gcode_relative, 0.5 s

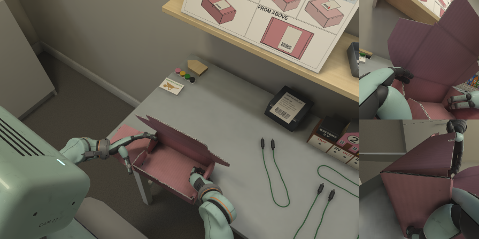R 433 -101 827, 67 -3 -74, 4 100 0, 15, tips 13 29 102, 17 56 105, 3 56 104. L 365 88 863, 7 -97 -23, -99 -3 -17, 81, tips 13 25 94, 18 -104 94, 4 -104 96. Base. Camera 118 -226 1653, 45 32 -83, 59 -81 0

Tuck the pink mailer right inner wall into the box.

T1 G91 G1 X0.3 Y-0.1 Z0.1 A0.0 B0.0 C0.0 S0.0
T1 M100 (thumb) 0.9 9.0 -3.4
T1 M100 (index) -0.2 -5.4 -1.6
T1 M100 (middle) 0.8 -5.2 -0.9
T2 G91 G1 X0.1 Y-0.4 Z0.0
T2 M100 (middle) 0.5 0.3 -1.0
